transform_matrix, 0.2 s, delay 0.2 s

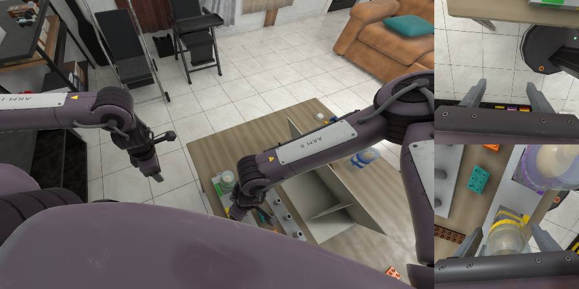R 262 -33 85, 0 0 -100, -92 38 0, 86. L 296 280 192, 0 0 -100, -79 -61 0, 72. Base. Head 14 57. Camera 123 19 720, 52 13 -84, 25 -97 0
right matrix: -0.382 -0.924 -0.005 0.262 -0.924 0.382 0.001 -0.033 0.001 0.005 -1.000 0.085; gripper: 0.086
left matrix: 0.614 -0.789 -0.004 0.296 -0.789 -0.614 0.000 0.280 -0.002 0.003 -1.000 0.192; gripper: 0.072
base: 0.000 0.000 0.000
head: 0.249 1.001

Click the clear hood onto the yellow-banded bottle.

right matrix: -0.382 -0.924 -0.001 0.261 -0.924 0.382 0.002 -0.033 -0.001 0.002 -1.000 0.184
left matrix: 0.614 -0.789 -0.002 0.294 -0.789 -0.614 0.000 0.280 -0.001 0.002 -1.000 0.193
